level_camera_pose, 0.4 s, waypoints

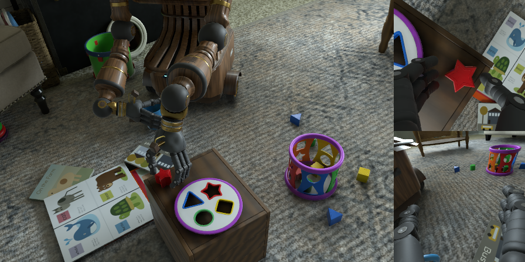R -200 889 1104, 97 24 10, 11 0 -99, 126, tips 0 -75 145, 23 74 147, 0 74 147, -23 74 147. L -152 790 689, -21 91 -36, -86 0 51, 66, tips 0 43 145, 23 -41 147, 0 -41 147, -23 -41 147. Camera 1070, -5 67 74, 100 8 0
R450722526597524510511500401126t500500500i500500500m500500500r500500500 L462698422479591464414500551066t500500500i500500500m500500500r500500500

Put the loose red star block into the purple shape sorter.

L462698422479591464414500551051t500492500i500508500m500508500r500508500
